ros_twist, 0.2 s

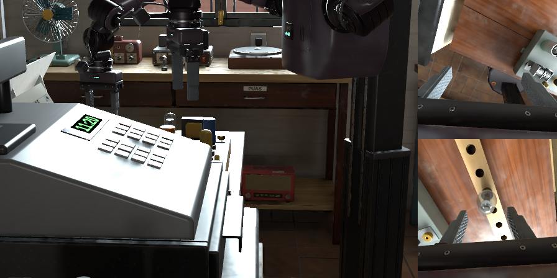R 590 -276 145, -1 1 -100, 81 -59 -1, 62. L 508 300 314, 0 0 -100, -2 -100 0, 110. Base. Camera 852 1579 561, -28 -92 -26, -96 29 0

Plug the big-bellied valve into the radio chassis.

right_twist: {linear: {x: -0.005, y: -0.002, z: -0.073}, angular: {x: 0.00, y: 0.00, z: 0.00}}
right_gripper: {position: 0.062}
left_twist: {linear: {x: 0.000, y: 0.000, z: 0.000}, angular: {x: 0.00, y: 0.00, z: 0.00}}
left_gripper: {position: 0.110}
cmd_vel: {linear: {x: 0.000, y: 0.000}, angular: {z: 0.00}}
